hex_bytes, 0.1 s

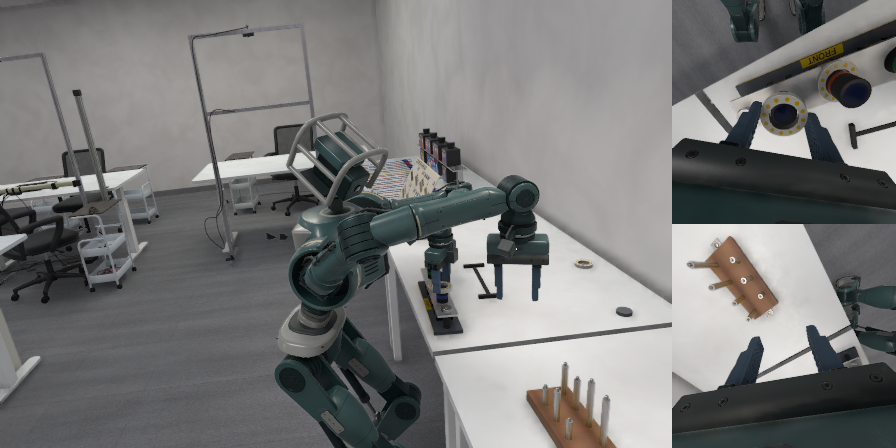R 314 479 873, 1 100 1, -95 1 32, 55. L 233 630 1239, -1 100 1, 58 -1 81, 55. Base. Camera 747, -3 32 95, 99 11 0

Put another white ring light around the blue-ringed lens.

8008008008008008007FE7FE800882800800800984800800800
